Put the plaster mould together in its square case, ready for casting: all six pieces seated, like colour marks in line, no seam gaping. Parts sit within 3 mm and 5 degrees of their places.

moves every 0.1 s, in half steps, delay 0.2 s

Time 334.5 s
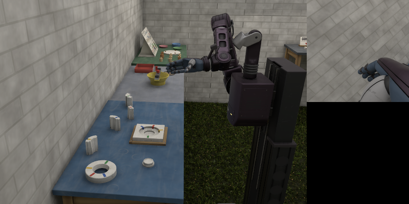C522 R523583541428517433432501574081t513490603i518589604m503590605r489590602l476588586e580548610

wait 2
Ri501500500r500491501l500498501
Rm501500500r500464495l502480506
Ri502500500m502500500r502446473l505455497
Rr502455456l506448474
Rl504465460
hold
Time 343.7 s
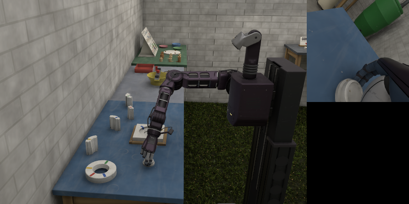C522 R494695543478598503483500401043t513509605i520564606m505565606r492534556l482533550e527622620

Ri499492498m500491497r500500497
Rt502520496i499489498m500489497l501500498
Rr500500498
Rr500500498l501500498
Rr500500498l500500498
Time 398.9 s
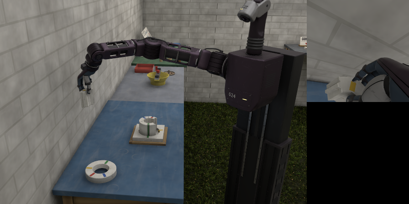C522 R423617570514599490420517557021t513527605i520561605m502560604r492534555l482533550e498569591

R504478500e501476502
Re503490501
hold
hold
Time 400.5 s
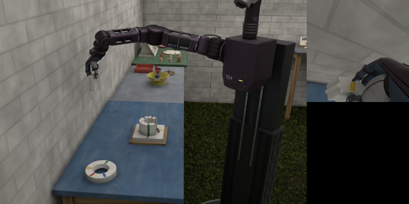C522 R427611612514599490420517557021t513527605i520561605m502560604r492534555l482533550e502563629

B458458500
B462462500
B468468500
B475476500
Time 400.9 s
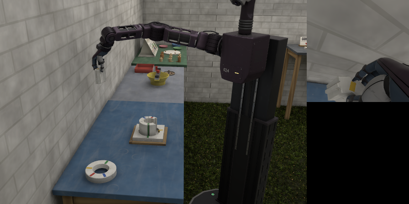C522 R429611635514599490420517557021t513527605i520561605m502560604r492534555l482533550e505563655

B483484500
B492492500
hold
hold
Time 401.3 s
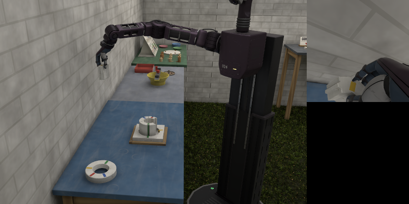C522 R431611646513599490420517557021t513527605i520561605m502560604r492534555l482533550e506563666

hold
hold
hold
hold
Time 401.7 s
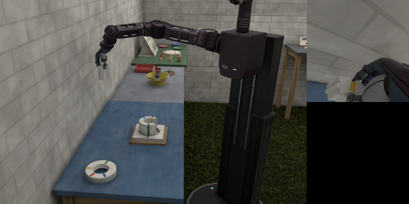C522 R430611645514599490420517557021t513527605i520561605m502560604r492534555l482533550e506563666

hold
hold
R510500496500492500500
R516504495500482500500
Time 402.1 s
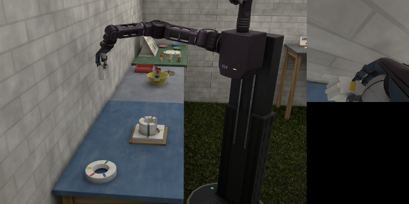C522 R431611645514599490420517557021t513527605i520561605m502560604r492534555l482533550e506563666

R525510491500470500500
R534514486500458500500
R539518480500450500500
R543520478498444501500
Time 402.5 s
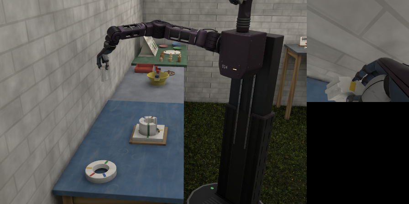C522 R435614643516599493410517540021t513527605i520561605m502560604r492534555l482533550e508565673

R544520477498442501500
R544522479500442500500
R544522479500442500500
R544522477500442500500e514510529
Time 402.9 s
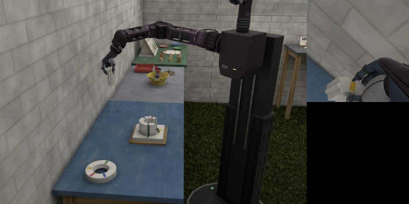C522 R443618639516599500401516500021t513527605i520561605m502560604r492534555l482533550e511568683

R544522477499444498500e513508525
R544522477499442498500e510510520
R544522479500442500500e509512518
R544522479500442500500
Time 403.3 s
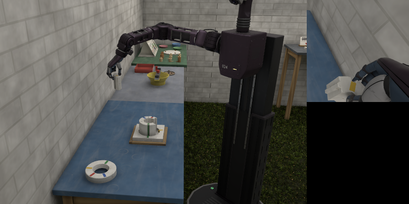C522 R453624634515599507412517455021t513527605i520561605m502560604r492534555l482533550e514570688

R544522479500444500500
R544520477500442500500
R544520477500442500500
R544522479499442498500
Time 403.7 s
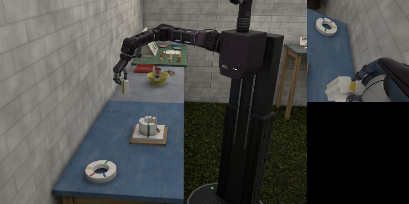C522 R460628630511599512434516426021t513527605i520561605m502560604r492534555l482533550e515572691

R544522479499442498500
R544522479500442500500
R545524478500442500500
R544522477500442500500
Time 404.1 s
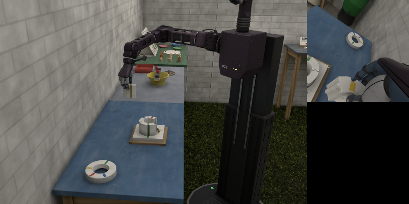C522 R470634626504599516476517404021t513527605i520561605m502560604r492534555l482533550e515574690

R543522478500442500500e491502482
R544522479500442500500e490500480
R544522479500442500500
R544522479500442500500
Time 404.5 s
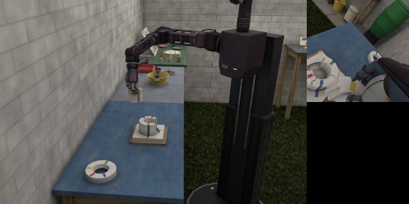C522 R477639622499599516512516402021t513527605i520561605m502560604r492534555l482533550e513575687

R544522479500442500500
R544522479500444500500
R544522479500442500500
R544522479500442500500
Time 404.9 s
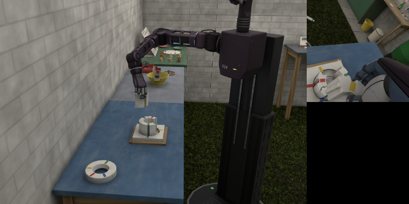C522 R486644618492599514551516416021t513527605i520561605m502560604r492534555l482533550e510577682

R544522479500444500500e486504466
R545522481499442498500e486502464
R543520482500442500500
R543522482500444500500
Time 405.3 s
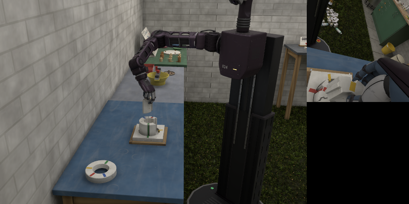C522 R496650613487599508584516448021t513527605i520561605m502560604r492534555l482533550e507578674

R539520483500450500500
R534520483502456499500
R523522488500470500500
R515524493500482500500
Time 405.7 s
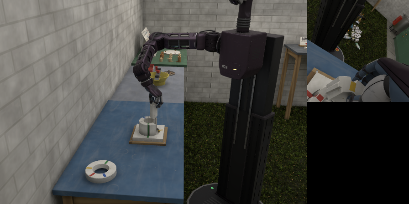C522 R502654610485599504596516478021t513527605i520561605m502560604r492534555l482533550e505581667

R506516498
hold
hold
R504498500
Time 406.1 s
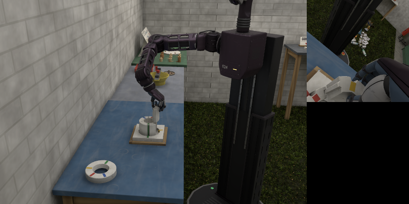C522 R503658609485599503598516486021t513527605i520561605m502560604r492534555l482533550e505583664

hold
R504502500
R504508500500502500500
R504510500
R504510500
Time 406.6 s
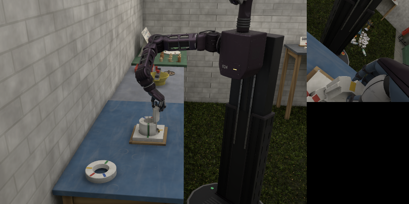C522 R504659609485599503598515485021t513527605i520561605m502560604r492534555l482533550e505583664

R502510499
R502510499
hold
hold
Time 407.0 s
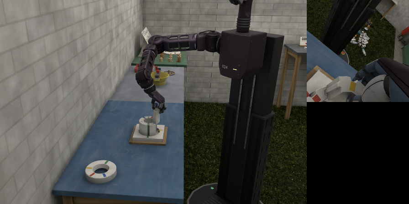C522 R504661609485599503598515485021t513527605i520561605m502560604r492534555l482533550e505585664

hold
R503510501e498498494
R503522501
R502530499
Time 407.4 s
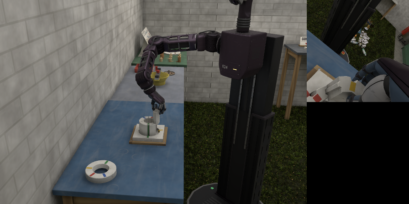C522 R504661609485599503598515485021t513527605i520561605m502560604r492534555l482533550e505584663

R502534499
R502534499
R503532501
R503530501
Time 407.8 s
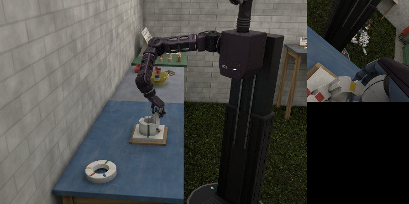C522 R504668609485599503598515485021t513527605i520561605m502560604r492534555l482533550e505588661

R502526499499498503500
R502522499
R502516499500500500500
R503514501
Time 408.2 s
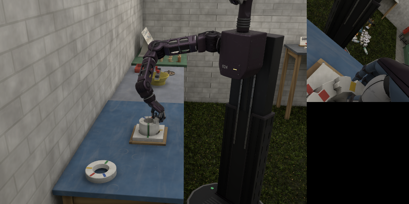C522 R504675609484599503598516485021t513527605i520561605m502560604r492534555l482533550e505591659

R502512499
R503508498
hold
hold
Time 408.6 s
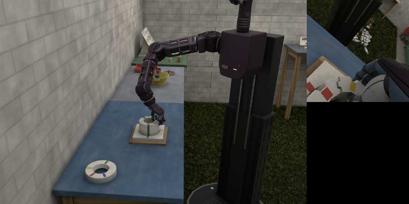C522 R504678609485599503598516485021t513527605i520561605m502560604r492534555l482533550e505593658

hold
Rt500513496i500493499m500494498
Rt500505499i500498500m500498500
Rt500499500i500501500m500501500
Rt500497500i500503500m500503500
Rt500495500i500505500m500505500
R503498501t500483499i500511500m501512500
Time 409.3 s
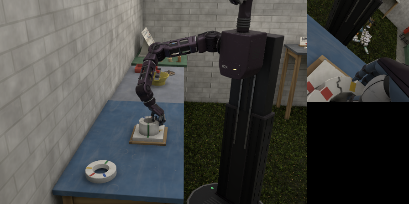C522 R504678609485599503598516485024t513525605i520562606m502561605r492534555l482533550e505593658

R503486501t500486499i500507500m502508501
R502470499t500490499i500501499m502503500
R502454499t499498499m502497500
R502446499i500498500e496466512
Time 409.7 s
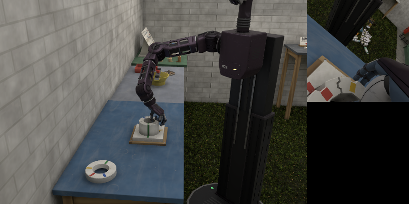C522 R504677609485599503598516485047t513512605i520571606m503571605r492534555l482533550e505592659

R503452501
R504464500
R503482501
hold
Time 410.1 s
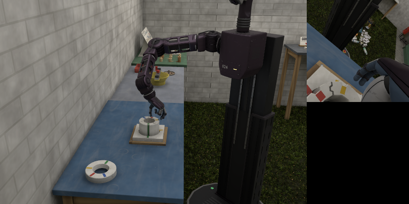C522 R504667609484599503598516485044t512511604i520568605m505568605r492534555l482533550e505586662

R502500499
hold
hold
hold
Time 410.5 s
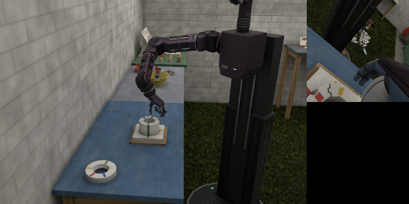C522 R504665609485599503598516485044t512511604i520568605m505568605r492534555l482533550e505586662

B502502500
B508508500
B516516500
B524525500
B531532500
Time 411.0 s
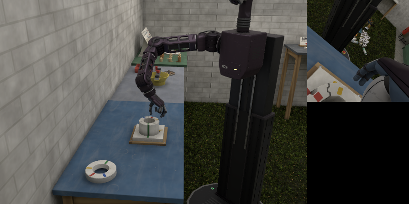C522 R504665607485599502598516485044t512511604i520568605m505568605r492534555l482533550e504586657

B537538500
B542543500
B545546500
B546547500
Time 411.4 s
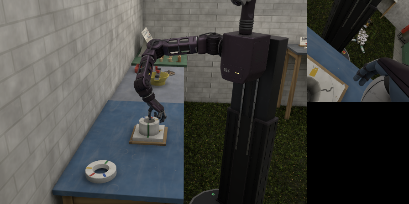C522 R502665582484599503598516485044t512511604i520568605m505568605r492534555l482533550e502586635

B546547500
B543544499
B540541499
B535536500
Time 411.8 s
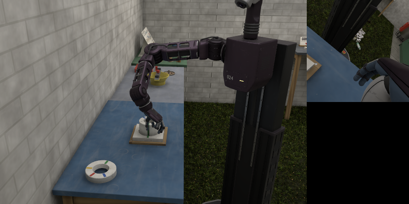C522 R499666557485599503598516485044t512511604i520568605m505568605r492534555l482533550e500586608

B529530500
B522522500
B514514500
B506506500
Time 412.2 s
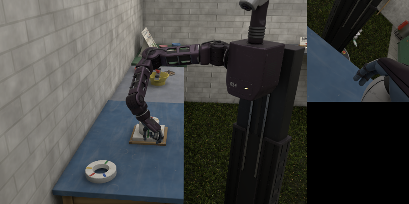C522 R497666537485599503598516485044t512511604i520568605m505568605r492534555l482533550e498586590

hold
hold
hold
hold
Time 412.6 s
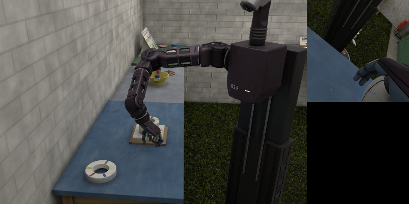C522 R497665535485599503598516485044t512511604i520568605m505568605r492534555l482533550e498586588

hold
hold
hold
hold
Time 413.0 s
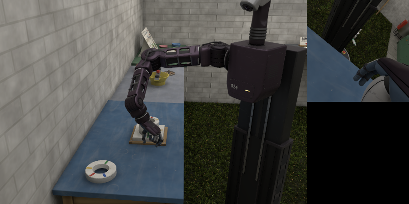C522 R497666534485599503598516485044t512511604i520568605m505568605r492534555l482533550e498586587

R491494501497508499500
R475488502494516499500
R454480503490528499500
R438472503485538498500
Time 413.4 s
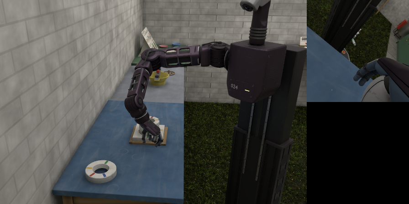C522 R495665534485599502597515481044t512511604i520568605m505568605r492534555l482533550e498586589

R426466506480548498500
R417464507479552497500
R414462507479554497500
R416464506480554498500
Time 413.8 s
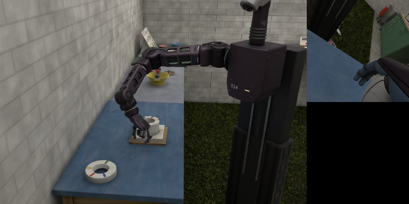C522 R481659535486599495587509452044t512511604i520568605m505568605r492534555l482533550e499586595

R416464506480554498500e503496512
R414462507478554499500e499496506
R416462506478554499500
R419464506480552498500
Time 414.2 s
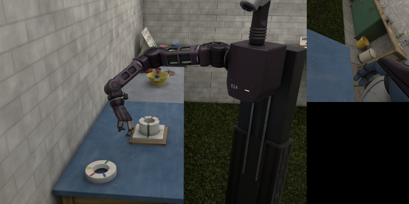C522 R462651536485598486562498422044t512511604i520568605m505568605r492534555l482533550e500585598

R425466505482548497500
R436470503483542499500e501516497
R452478502487532499500e502518496
R471486502493520500500
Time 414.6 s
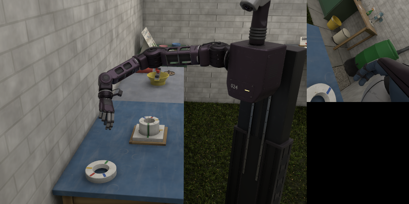C522 R444643537480595477526483405044t512511604i520568605m505568605r492534555l482533550e500587597

R488492500496510500500
hold
hold
hold
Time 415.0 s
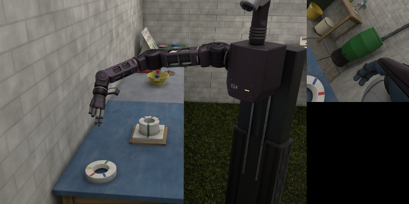C522 R439642538478594476517479404044t512511604i520568605m505568605r492534555l482533550e500588597

R503502501
R502510499e502514499
R503520498e500526500
R504534500e500536500
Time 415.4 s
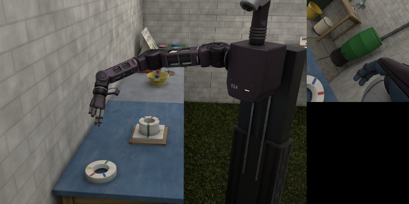C522 R439643538478594476517479404044t512511604i520568605m505568605r492534555l482533550e500589597

R503542501e499542498
R502552499e500550496
R503552498e501552497
R504544500e500546500
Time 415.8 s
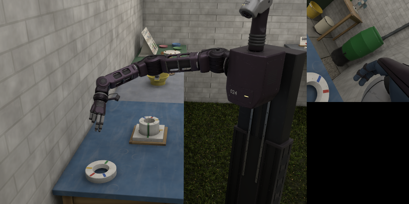C522 R439652538478594476517479404044t512511604i520568605m505568605r492534555l482533550e500598597

R503538501e500540500
R503540501e499542498
R502540499e500542500
R503542498e500544500
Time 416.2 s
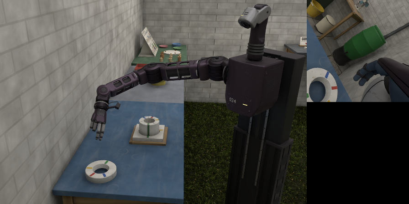C522 R439663538478594476517479404044t512511604i520568605m505568605r492534555l482533550e500607597

R502544499e500548500
R503544501e500548500
R503542501e500546500
R504542500e500546500
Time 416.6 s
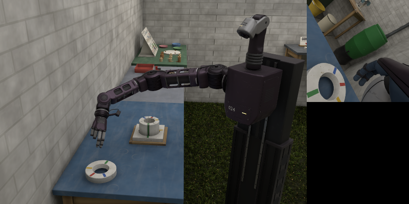C522 R439671538478594476517479404044t512511604i520568605m505568605r492534555l482533550e500617597

R503540498e500542500
R502542499e500544500
R502542499e500546500
R503538501e501544502
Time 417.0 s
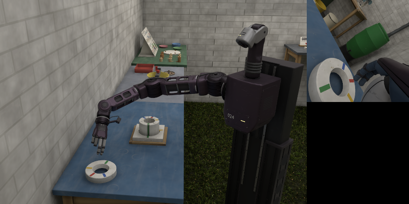C522 R439680538478594476517479404044t512511604i520568605m505568605r492534555l482533550e500626597

R503526501e500534504
R504514500e499520503
hold
hold
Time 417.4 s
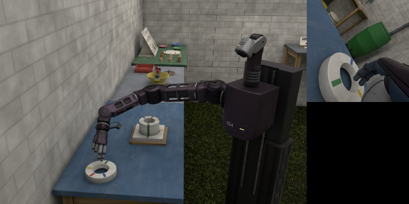C522 R439686538478594476517479404044t512511604i520568605m505568605r492534555l482533550e500633597

hold
hold
R502510499
R502520499
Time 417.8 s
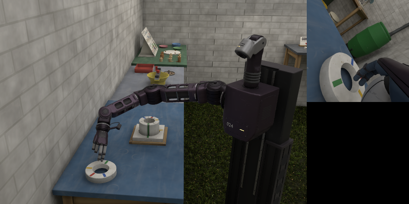C522 R439686538478594476517479404044t512511604i520568605m505568605r492534555l482533550e500633597

R503528498
R504532500501500502500
R502530499
R502522499
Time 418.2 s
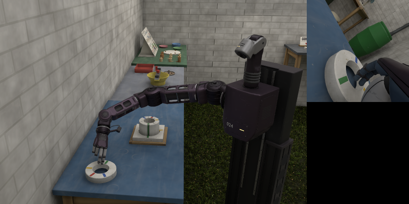C522 R439692538478594476517479404044t512511604i520568605m505568605r492534555l482533550e500636596

R502510499
hold
hold
Rt500505500i500495500m500495500
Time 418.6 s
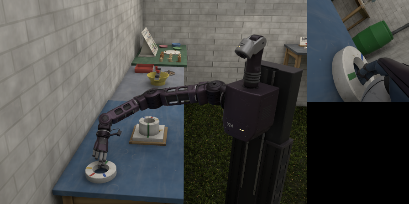C522 R439695538477594476517480404044t512511604i520568605m505568605r492534555l482533550e500638594

hold
Ri500495500
R503500501t500504500i499500500m500501500
Ri500501500
Rt500503500
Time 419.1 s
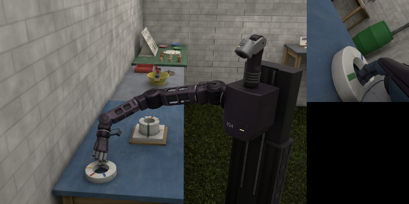C522 R439695537477594476517480404036t513517604i520565606m505565605r492534555l482533550e500638594

Rt500503500
Rt500503500
Rt500503500
Rt500503500
Rt500504499i500496499m500497499l500500499
Rt501513497i499491499m500492499r500500498l500500498
Rt502515496i499490499m500491498
Rt502519494i499489498m500491498r500500497l501500498
Rt503522493i499488498m500490497l501500498
